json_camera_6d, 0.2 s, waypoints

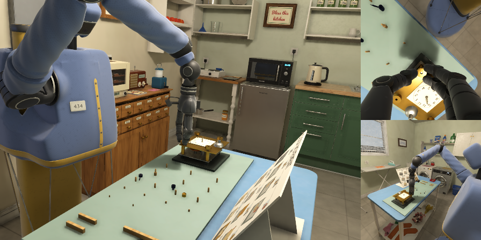R 15 72 1134, -8 96 27, -19 -28 94, 12, tips 0 -19 176, 15 15 177, -15 15 177. Base. Camera 472, 8 -96 -26
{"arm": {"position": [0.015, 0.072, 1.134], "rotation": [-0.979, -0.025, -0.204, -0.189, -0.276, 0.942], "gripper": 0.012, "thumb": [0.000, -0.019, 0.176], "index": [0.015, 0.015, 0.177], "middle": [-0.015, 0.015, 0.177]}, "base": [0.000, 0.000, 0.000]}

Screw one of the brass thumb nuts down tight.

{"arm": {"position": [0.014, 0.071, 1.134], "rotation": [-0.970, -0.137, 0.203, 0.231, -0.243, 0.942], "gripper": 0.000, "thumb": [0.000, -0.012, 0.173], "index": [0.015, 0.011, 0.176], "middle": [-0.015, 0.012, 0.176]}, "base": [0.000, 0.000, 0.000]}
